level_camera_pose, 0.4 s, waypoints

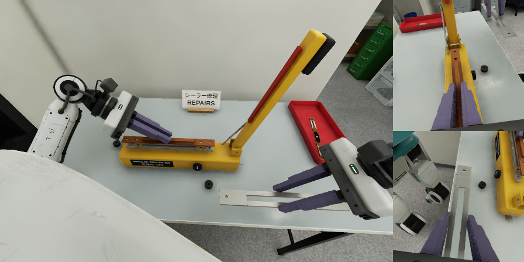R 200 394 144, -56 83 3, 5 0 100, 35. L -91 395 327, 78 62 -4, -5 0 -100, 10. Base. Head 29 48. Camera 522, 0 75 66, 100 0 0
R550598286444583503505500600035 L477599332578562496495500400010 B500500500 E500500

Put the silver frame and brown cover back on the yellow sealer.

R550598286444583503505499600025 L477600332578562496494500400000
